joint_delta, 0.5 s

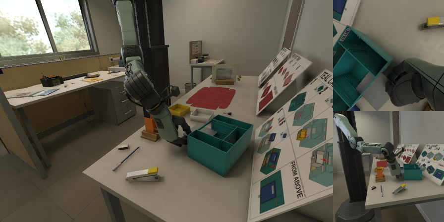R joints -46 37 50 30 -92 55, 361 538 844, -87 27 -41, 45 11 -89, 0, tips 28 74 135, 30 87 150, 5 82 147, -13 48 80. Torso joints 686. Base. Camera 820 756 1154, -75 -52 -41, -55 84 -7

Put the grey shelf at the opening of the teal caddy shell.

R495516472499515498501t497504496i500496498m500498497r499500500
